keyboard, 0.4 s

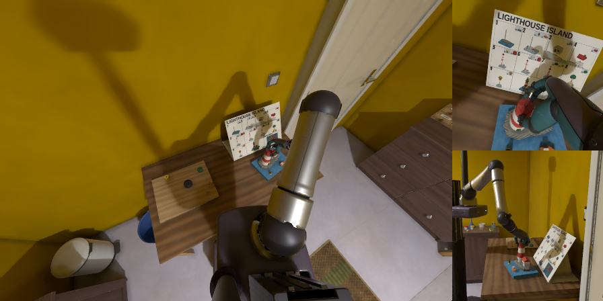R 268 786 524, -37 92 -13, -29 1 96, 31, tips 15 23 124, 24 68 125, 7 69 125, -10 42 56, -22 42 51. Base. Camera 1751, 0 83 56, 100 0 0

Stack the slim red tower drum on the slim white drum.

> z5 thumb -2 -20 4 index 1 11 2 middle 0 12 3
